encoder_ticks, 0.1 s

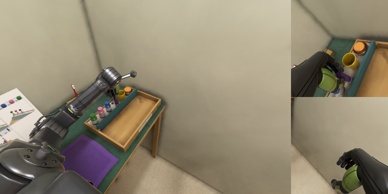R joints 2 54 24 125 64 -93 5, 386 -381 196, -1 -2 -100, 97 24 -1, 42, tips 15 18 124, 21 75 125, 4 75 125, -12 76 122, -28 78 109. L joints 25 50 -12 103 20 -99 65, 485 461 124, 2 0 -100, -56 -83 -1, 15, tips 15 -31 124, 21 -60 126, 4 -62 125, -13 -55 121, -28 -58 110. Torso joints 434. Base. Head 30 42. Camera 94 42 609, 64 37 -67, 50 -87 0
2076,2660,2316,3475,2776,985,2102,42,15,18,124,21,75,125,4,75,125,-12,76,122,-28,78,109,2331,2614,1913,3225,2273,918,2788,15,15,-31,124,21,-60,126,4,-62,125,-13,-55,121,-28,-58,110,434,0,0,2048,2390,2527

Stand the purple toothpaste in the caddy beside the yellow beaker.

2076,2660,2316,3475,2776,985,2102,42,15,17,124,21,75,125,4,76,125,-12,76,122,-28,78,109,2325,2612,1912,3223,2268,926,2791,1,16,-42,121,20,-53,123,4,-58,124,-13,-55,121,-27,-58,110,434,0,0,2048,2389,2526
